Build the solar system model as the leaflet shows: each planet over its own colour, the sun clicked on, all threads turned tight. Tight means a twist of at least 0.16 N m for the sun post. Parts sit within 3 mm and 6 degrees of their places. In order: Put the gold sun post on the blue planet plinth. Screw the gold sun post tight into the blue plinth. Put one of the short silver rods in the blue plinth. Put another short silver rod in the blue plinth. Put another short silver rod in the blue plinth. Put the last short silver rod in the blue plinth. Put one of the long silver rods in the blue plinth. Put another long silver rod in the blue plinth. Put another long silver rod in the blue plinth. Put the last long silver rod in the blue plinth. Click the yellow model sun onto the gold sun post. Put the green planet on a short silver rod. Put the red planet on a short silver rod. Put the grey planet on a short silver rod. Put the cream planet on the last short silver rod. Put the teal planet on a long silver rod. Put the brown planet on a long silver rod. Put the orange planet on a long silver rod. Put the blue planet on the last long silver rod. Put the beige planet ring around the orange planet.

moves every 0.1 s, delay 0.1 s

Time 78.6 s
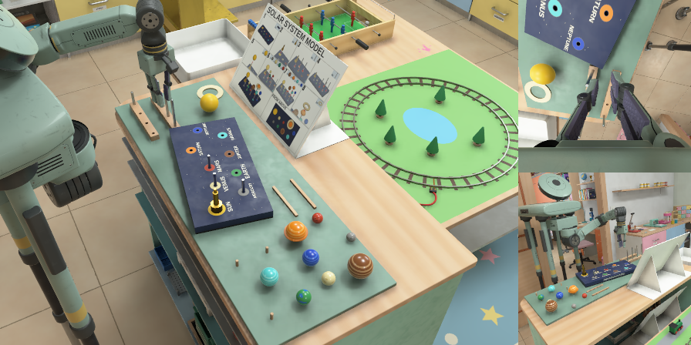C544 R425718556501600500426500433020e341677527

R461497544501498501500e488493488
R460498544501498501500e491501493
R461500544501497500500
R463505542
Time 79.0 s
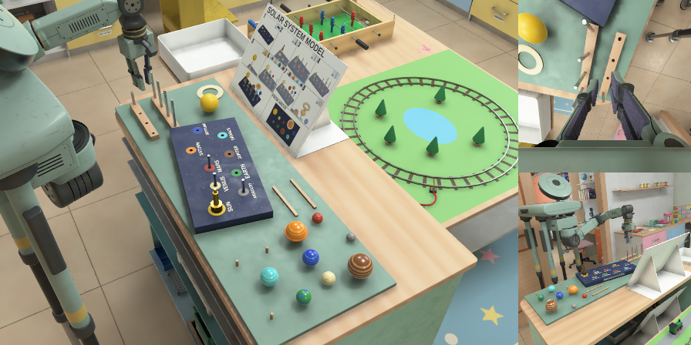C544 R411717572500600500428500431020e337676524

R471517534500498500500
R480529525
R489536514
R496533505
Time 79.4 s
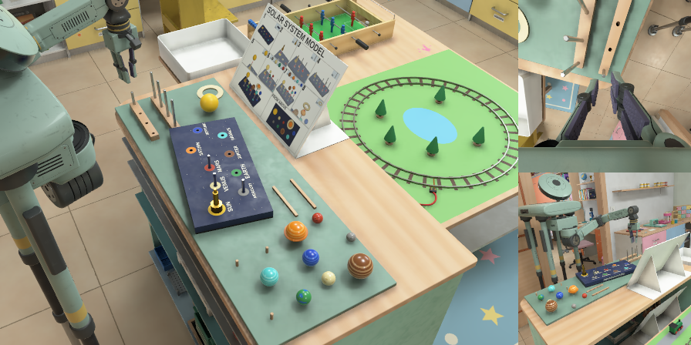C544 R397725587501600499430500429020e335683524

R501520500
R501507500
hold
hold
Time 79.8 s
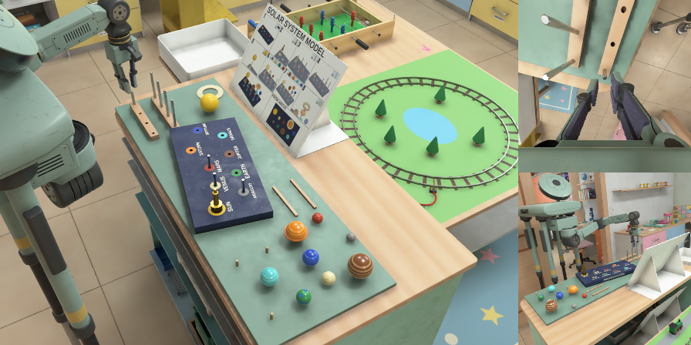C544 R397732588500600500430500429020e334685524

hold
R501508500
R501516500
R500520500
R500518500
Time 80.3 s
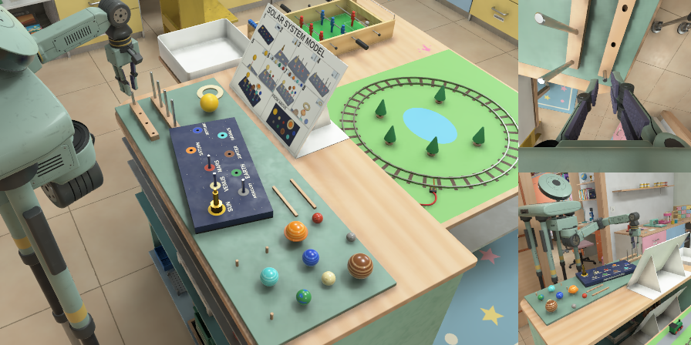C544 R397735588500600500430500429020e334687524

R500511500
hold
hold
R500500499500500500479
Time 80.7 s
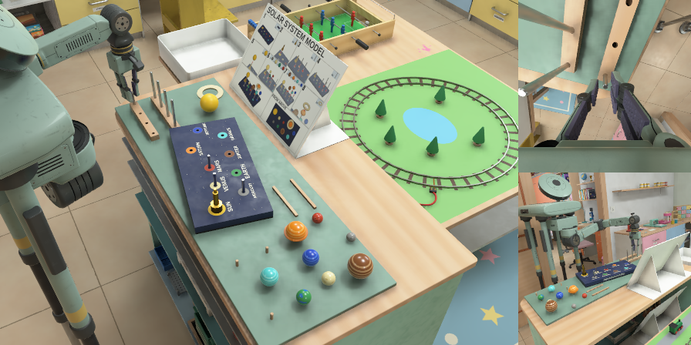C544 R397740588500600500430500429020e333689525

hold
R500500500
hold
hold
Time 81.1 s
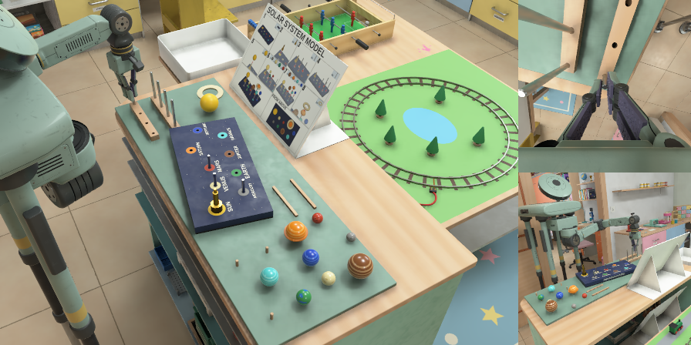C544 R397740588500600500430500429007e333689524

hold
hold
hold
hold
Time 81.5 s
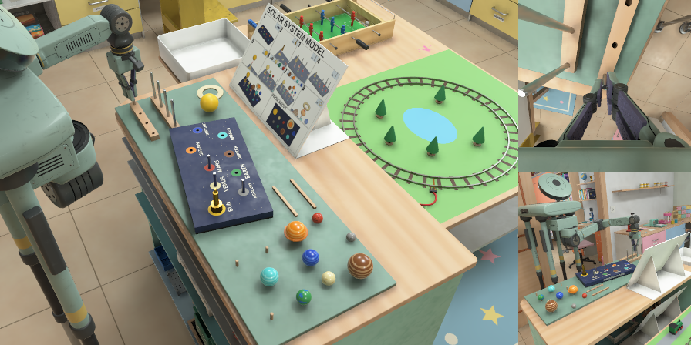C544 R397740588500600500430500429006e333689525

hold
R500487500
R500472500
R500456500
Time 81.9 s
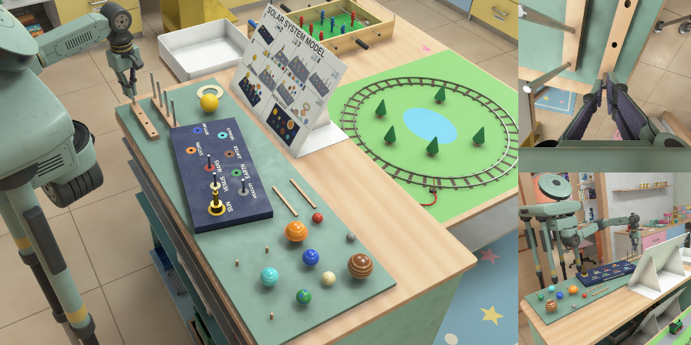C544 R397736588500600500430500429006e333688524

R500448500
R500442500
R502444498
R508452492
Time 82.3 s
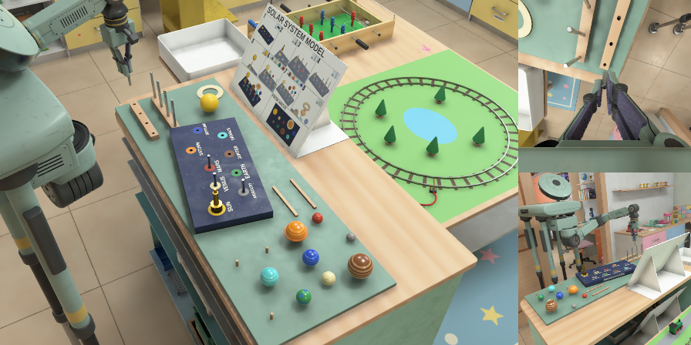C544 R397712587501600500430500429006e338675524

R516465484
R527481474
R535496466
R540505462500500500500
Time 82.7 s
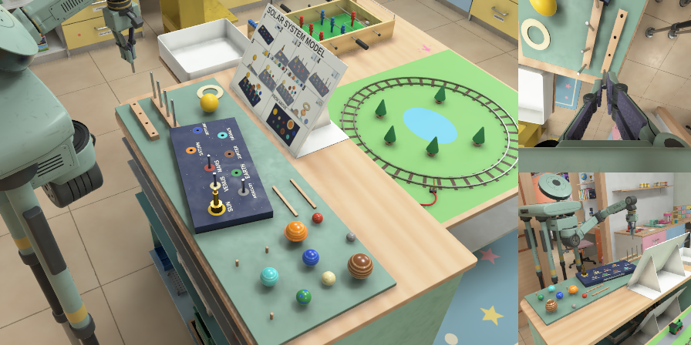C544 R407702577500600500430500429006e341669523

R541509460
R542510459
R541510460
R541510461e516492507
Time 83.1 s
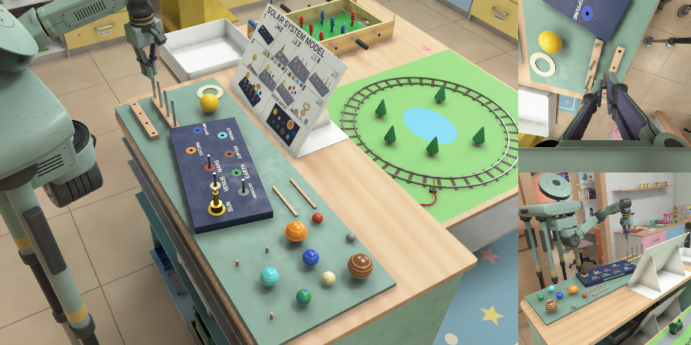C544 R422705563500600501430500429006e343668524

R541511460e519493509
R541510460e523506517
R541510460e527508519
R541510460e531500515
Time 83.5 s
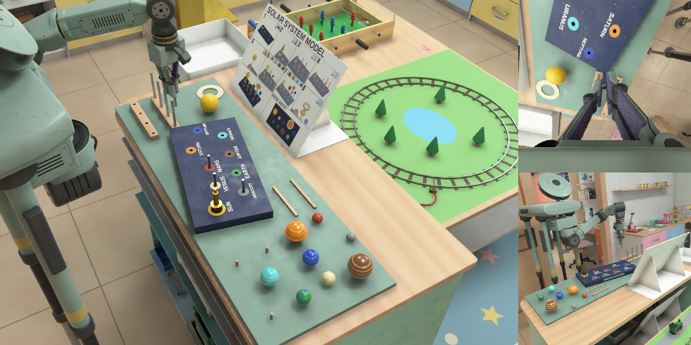C544 R441710544500600501430500429006e354668531

R541510460
R541510459
R540510461e542506516
R540510461e545509516
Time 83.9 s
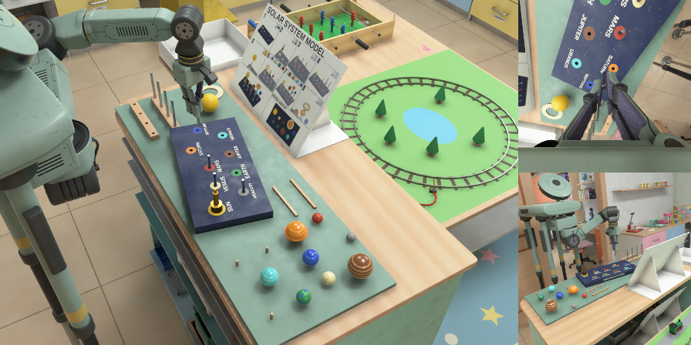C544 R458714528500600500430500429006e369666536

R541511461e548505512
R540513462e550510511
R536516465e547514509
R528522473
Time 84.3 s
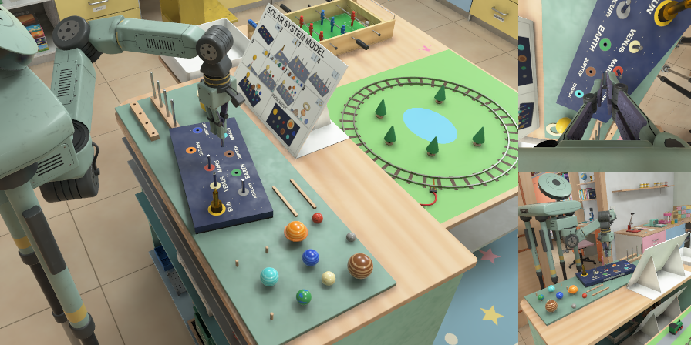C544 R473719513500600500430500429006e385668540

R518524483
R510526491
R505525496500500500500
R502516498
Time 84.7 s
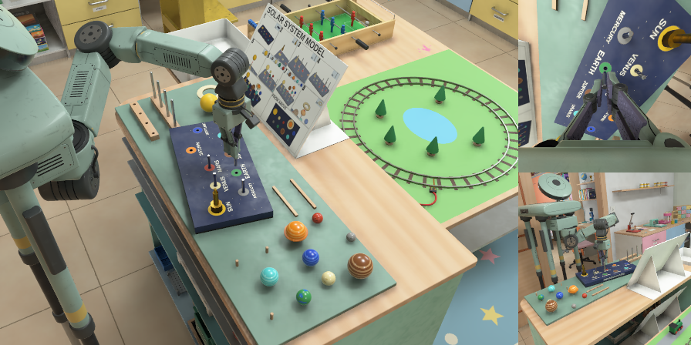C544 R480729507500600500430500429006e396673542

hold
hold
hold
hold
R500501500
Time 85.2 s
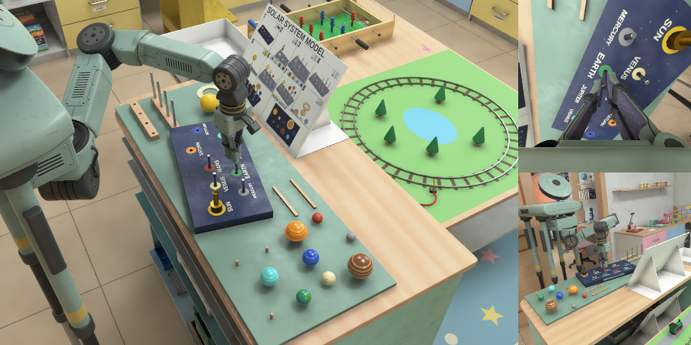C544 R480732507500600500430500428006e397674542

R499502499
R499503499
R499505499
R500506500
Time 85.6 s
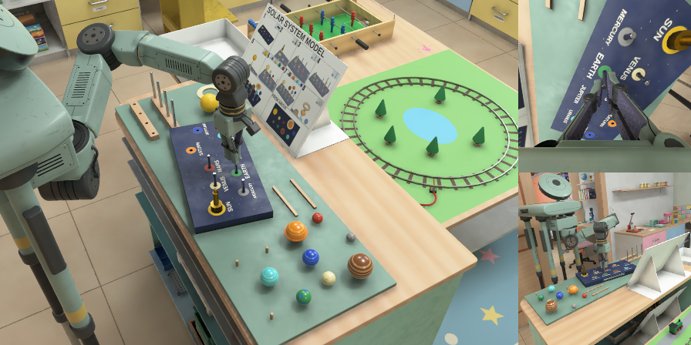C544 R480733506500600500430500428006e397675542

R500506500
R500505500
R500505500
R500506500
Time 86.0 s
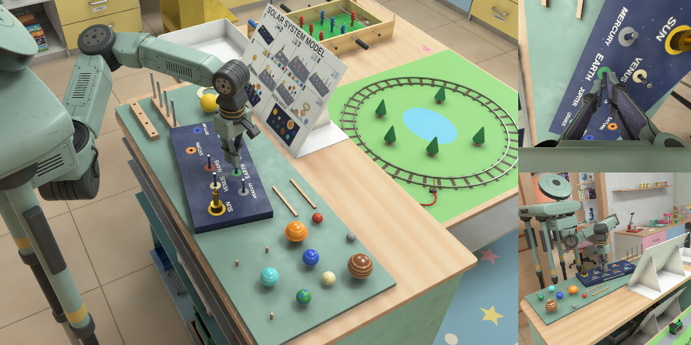C544 R480735506500600500430500429006e397676543

R500506500
R500506500
R500506500
R500505500
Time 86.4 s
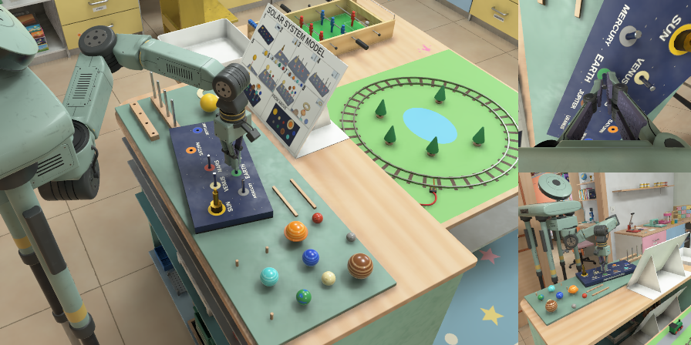C544 R480738506499600500430500429006e397677543

hold
hold
R500501500500500500511
hold
hold
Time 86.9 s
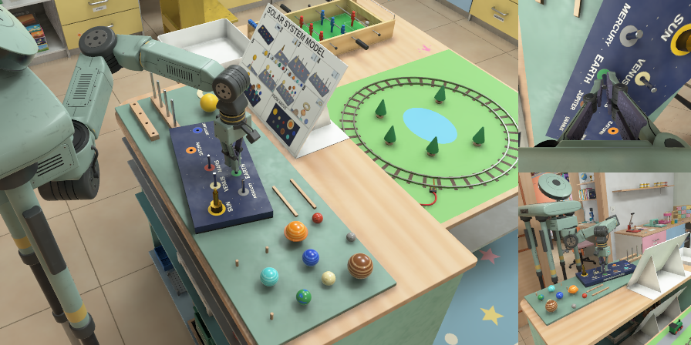C544 R480738506500600500430500429007e397677543

hold
hold
hold
R500488500
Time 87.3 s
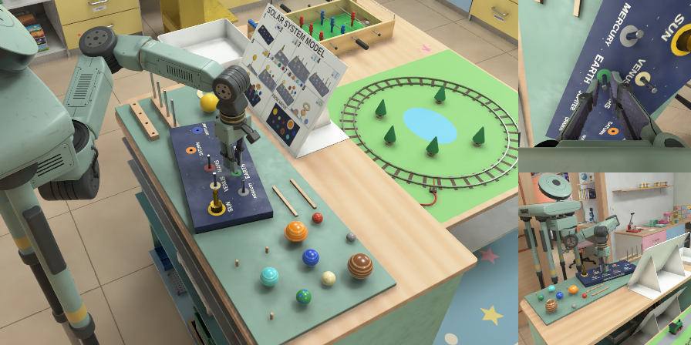C544 R480739506500600500430500429017e397677543

R500476501
R496470505500500500503
R491471510
R481477521
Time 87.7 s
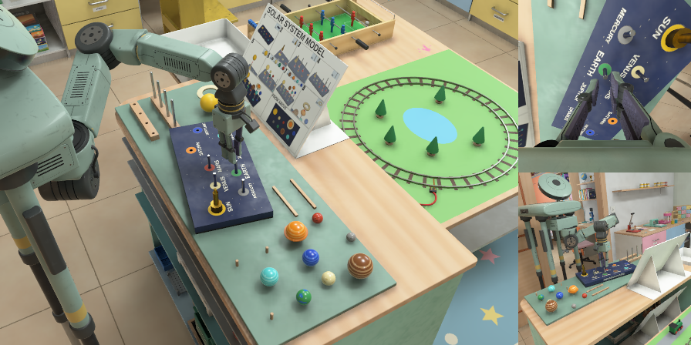C544 R479729507500600500430500429021e396674542

R472483531
R466488538
R465491539
R465494540
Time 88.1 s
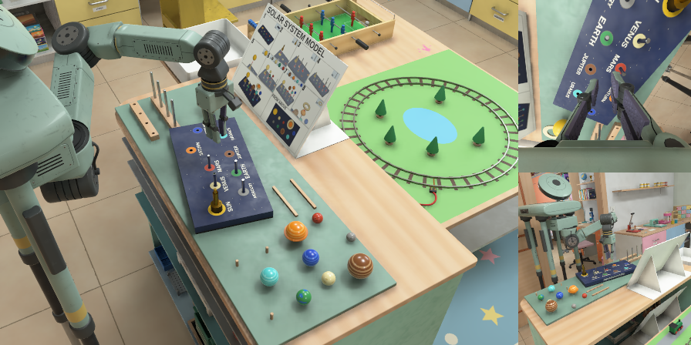C544 R467722520500600500430500429021e382673541

R465494540
R465493540
R465493539500500500500
R465493539e467498487
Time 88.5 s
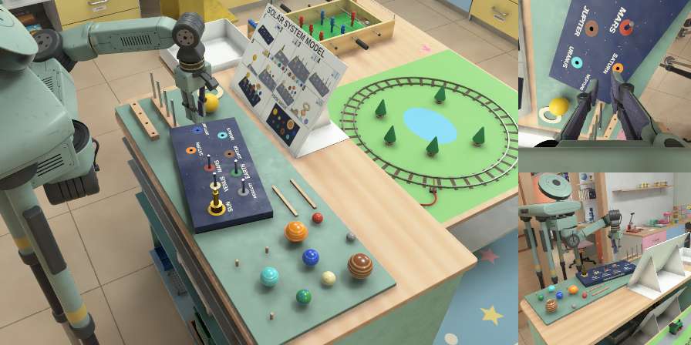C544 R451719539500600500430500429021e362678538

R464494540e469490484
R465494539e474493486
R468497536
R475504528
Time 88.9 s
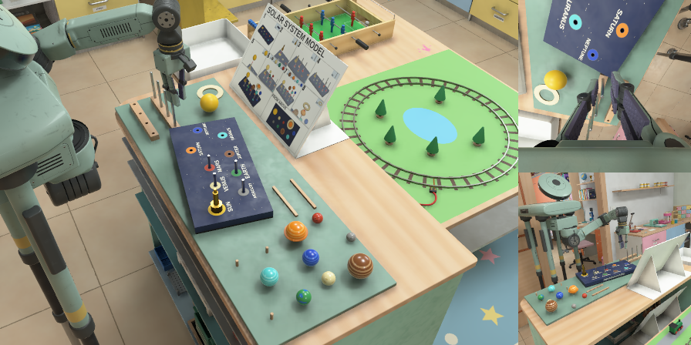C544 R438717553500600500430500429021e353676534

R484509518
R492507509
hold
hold
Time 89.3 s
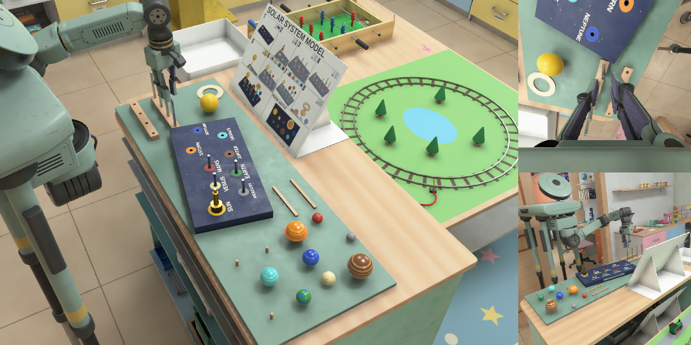C544 R432719560500600500430500429021e348679532

hold
hold
R501508501
R501516501
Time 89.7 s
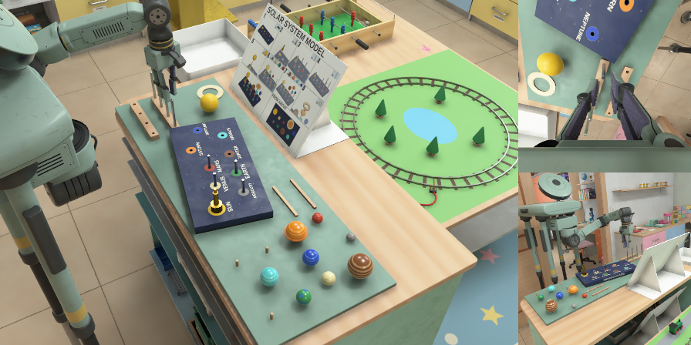C544 R432719560500600500430500429021e348678532

R501520501
R500518501
R500512500
hold
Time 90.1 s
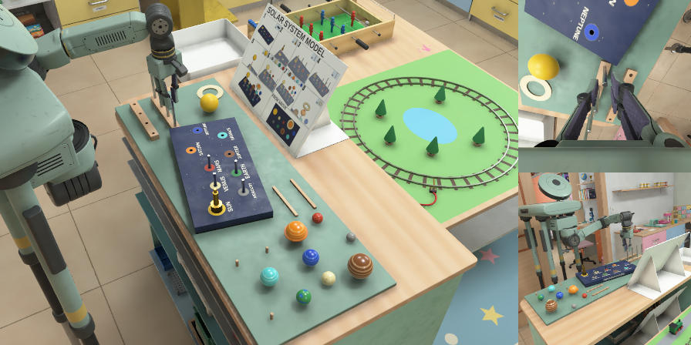C544 R432727560500600500430500429021e348682533

hold
R500499500500500500479
hold
hold
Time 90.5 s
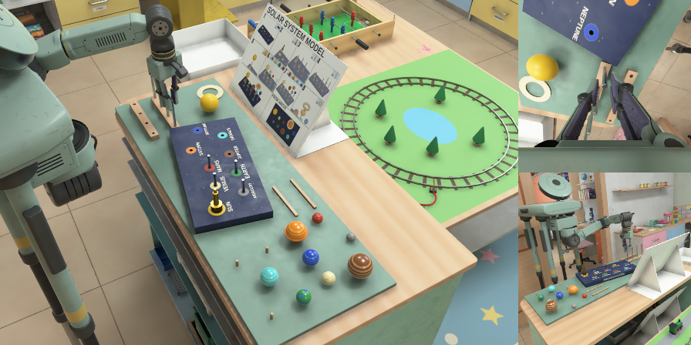C544 R432727560500600500430500429017e347682533

hold
hold
hold
hold
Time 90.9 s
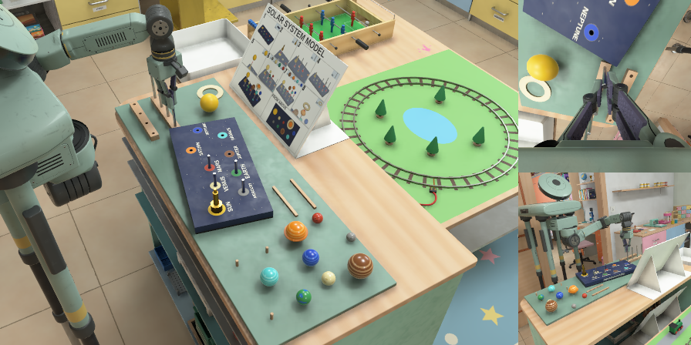C544 R432727560500600500430500429007e348682533

hold
hold
hold
R500489500
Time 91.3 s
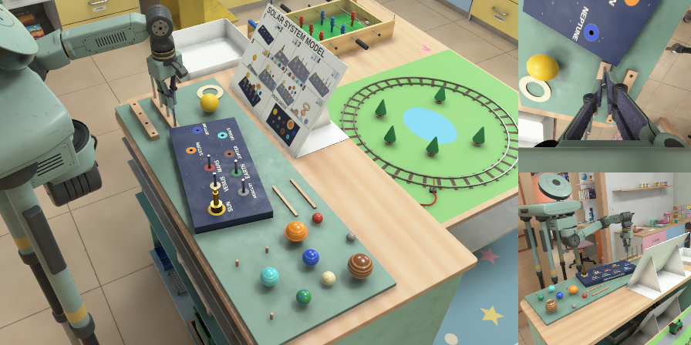C544 R432727560500600500430500429006e348682533

R500478500
R501469498
R502469495
R507476484
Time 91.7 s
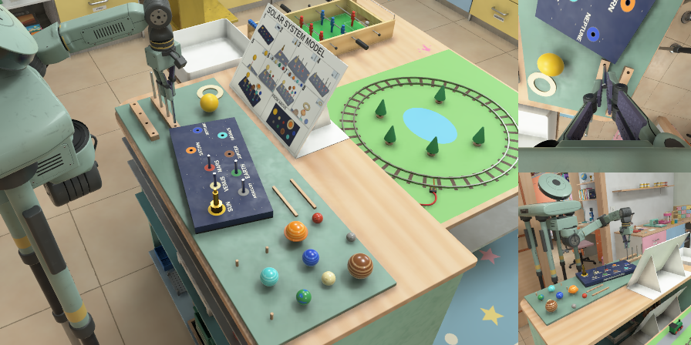C544 R432718560500600500430500429006e348679532

R513486472
R519495462
R522501456
R522506455
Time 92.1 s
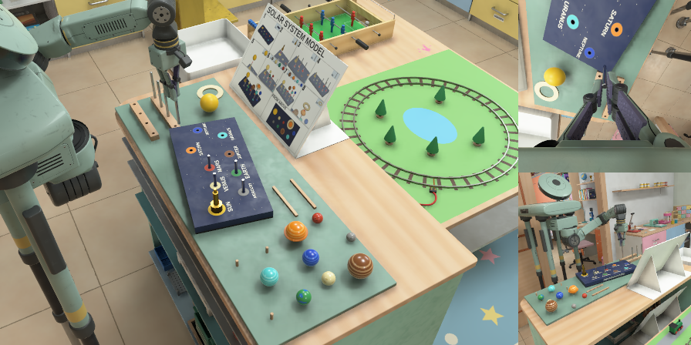C544 R438713547500600501430500429006e351673532

R521510457
R516513466
R511515477
R505510489
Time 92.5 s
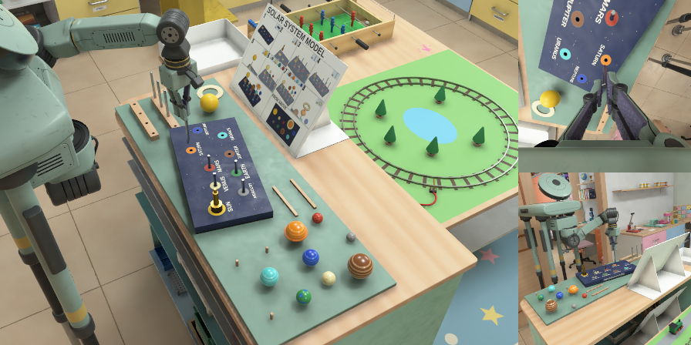C544 R446718531500600500430500429006e357671534

hold
hold
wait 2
R501501500
R501502501
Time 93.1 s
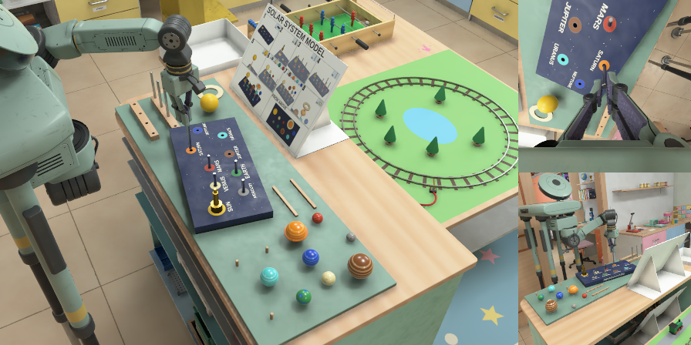C544 R447719530500600500430500429006e357672534

R501503501
R501504500
R500505500
R500505500
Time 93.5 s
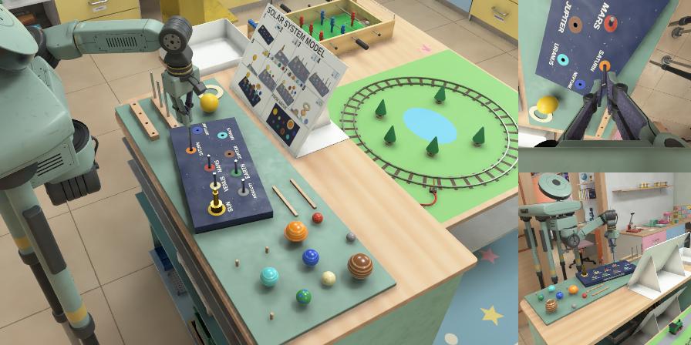C544 R447720530500600500430500429006e358672535

R500505500
R500505500
R500506500
R500505500
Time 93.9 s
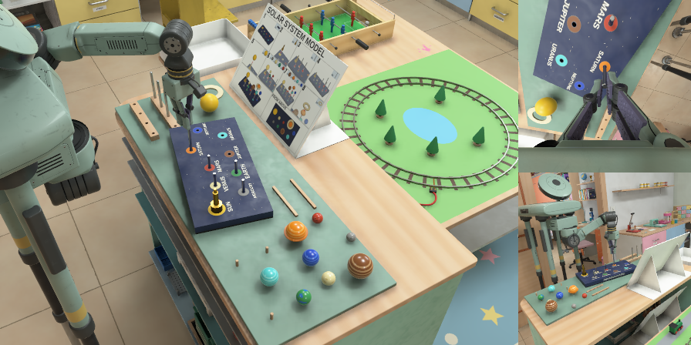C544 R447722530500600500430500429006e358673535

R500505500
R500505500
R500505500
R500505500
